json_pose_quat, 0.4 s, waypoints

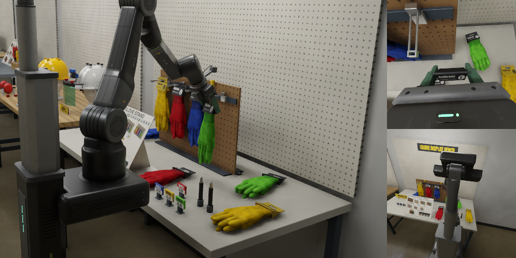R 617 139 327, 54 1 -84, 4 -100 1, 67. Base. Camera -533 -1320 718, 57 78 -25, 81 -58 4
{"arm": {"position": [0.617, 0.139, 0.327], "rotation": [0.001, 0.959, 0.023, 0.283], "gripper": 0.067}, "base": [0.000, 0.000, 0.000]}

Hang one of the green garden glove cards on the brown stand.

{"arm": {"position": [0.617, 0.204, 0.332], "rotation": [0.018, 0.952, 0.010, 0.304], "gripper": 0.064}}
